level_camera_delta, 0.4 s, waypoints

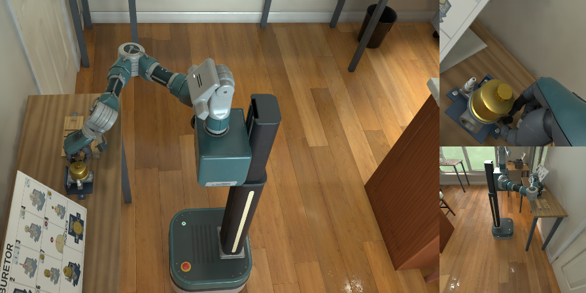R -365 1256 820, 0 100 0, -96 0 -29, 8, tips 15 31 124, 15 63 126, 6 43 74, -10 40 66, -22 39 59. Base. Camera 2193, 8 81 59, 100 -9 0

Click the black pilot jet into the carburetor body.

R500500500499500500492t500504500i501493500m500500500r500500500l501501500 B500500500
